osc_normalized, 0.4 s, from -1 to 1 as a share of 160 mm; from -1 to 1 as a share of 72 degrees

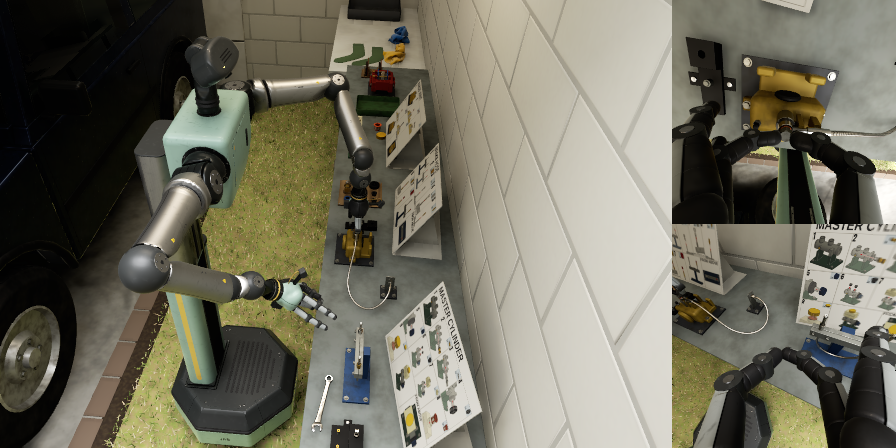R 397 -298 243, 72 37 -58, 46 -89 0, 0, tips 0 -10 144, 23 93 137, 0 4 146, -23 91 138. L 499 175 113, 0 0 -100, 8 -100 0, 8, tips 0 15 129, 23 -78 145, 0 -10 131, -23 -77 145. Base. Camera 491 -1292 1398, -4 76 -65, 100 7 3

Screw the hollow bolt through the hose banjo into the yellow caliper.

[0.000, 0.000, 0.000, 0.000, 0.000, 0.000, 1.00, 0.000, 0.000, 0.000, 0.000, 0.000, 0.000, 0.000, 0.000, 0.000, 0.000, 0.000, 0.000, 0.006, -0.010, -0.001, 0.000, -0.003, -0.482, 1.00, 0.000, 0.000, 0.000, 0.000, 0.000, 0.000, 0.000, 0.000, 0.000, 0.000, 0.000, 0.000, 0.000, 0.000, 0.000]
